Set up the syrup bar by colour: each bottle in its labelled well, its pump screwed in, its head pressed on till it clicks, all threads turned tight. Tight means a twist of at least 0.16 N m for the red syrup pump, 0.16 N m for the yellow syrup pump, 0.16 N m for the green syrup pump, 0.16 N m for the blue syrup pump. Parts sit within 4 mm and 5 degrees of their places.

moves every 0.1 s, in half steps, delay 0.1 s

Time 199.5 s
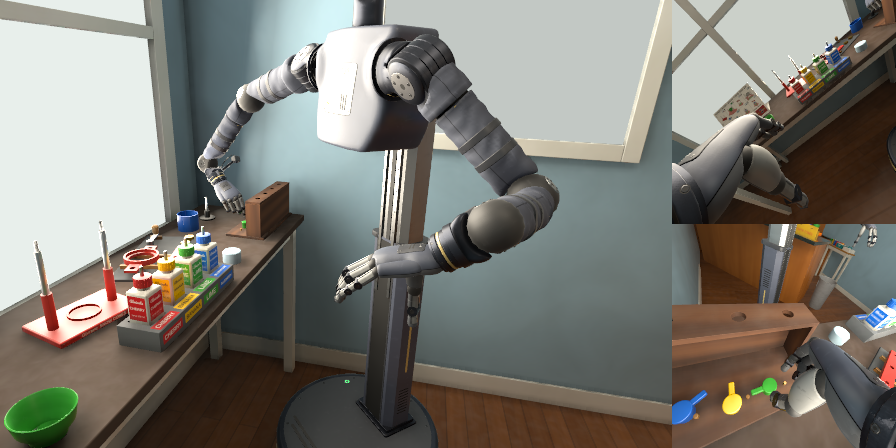C520 R415634634528594520558500419020t515522624i515571625m506544574r490540566l478539560e429529626 L520593401475596508592526471096t515512623i521394624m504394625r487393622l472396602e598560451

R506524504
R509534505e510536487
R509536507501500502500e513540490
R509526507e508530494
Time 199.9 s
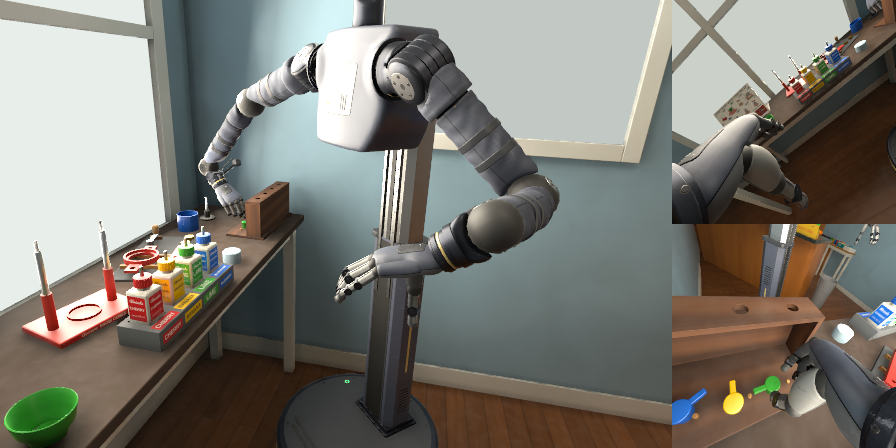C520 R417639635528594520558500419020t515522624i515571625m506544574r490540566l478539560e430536623 L520593401475597508592526471096t515512623i521394624m504394625r487393622l472396602e598560451

hold
hold
hold
R500500500
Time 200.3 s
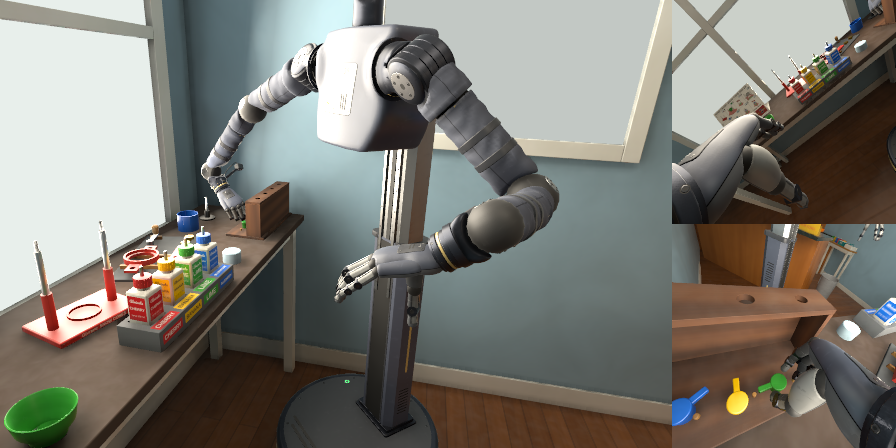C520 R417642635527594520558501419020t515522624i515571625m506544574r490540566l478539560e431537623 L520593401475596508592526471096t515512623i521394624m504394625r487393622l472396602e598560451

Rt500505500i500496500
R501502502i500490500
R501502502499500498500t500505500i500496500
R500502500t500504500i500495500
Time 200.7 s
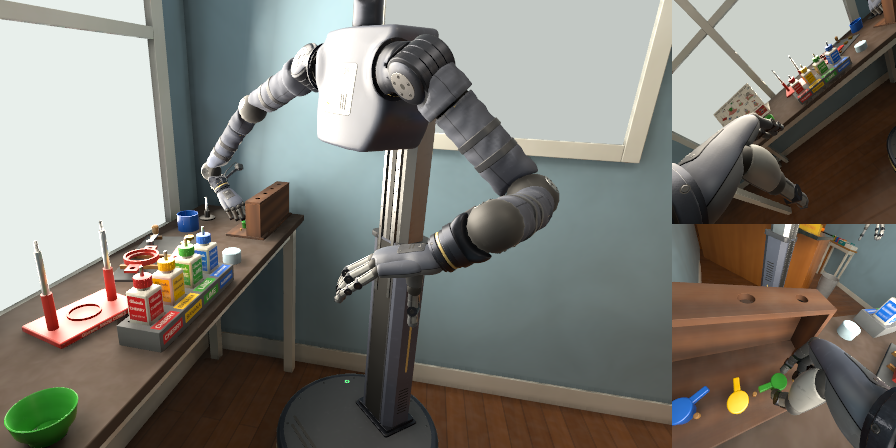C520 R418642636528594520558500419013t515527624i515565626m506543574r490540566l478539560e431538623 L520593401475596508592526471096t515512623i521394624m504394625r487393622l472396602e598560451

Rt500502499
Rt501506498i501492498m500500498r500500498l500500499
Rt501511497i502488496m500500497r500500497l501500497
Rt501512497i502487496m500500497
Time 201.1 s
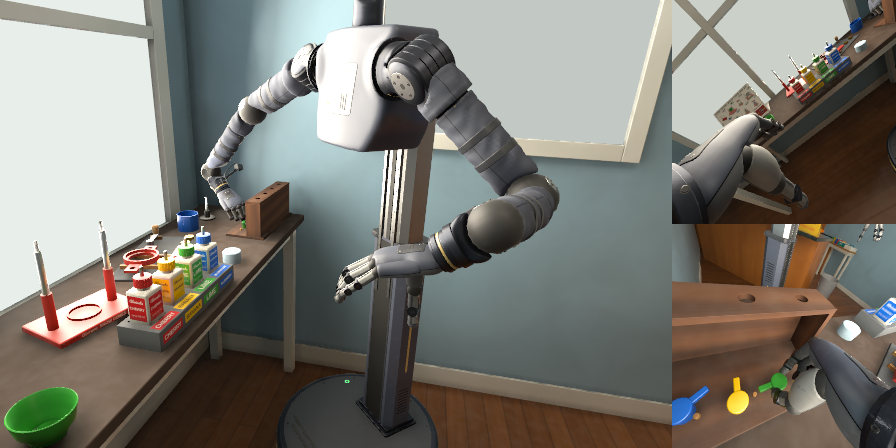C520 R418642635528594520558500419011t515527624i516564625m506544573r490540565l479539558e431539622 L520593401475596508592526471096t515512623i521394624m504394625r487393622l472396602e598560451

R500496500t501512497m500500497r500500497l501501497
R497480499i501489497m500500497r500500497l501500498
R497464497m500500497r500500497l500500498
R495456498m500500497r500500497l500500498
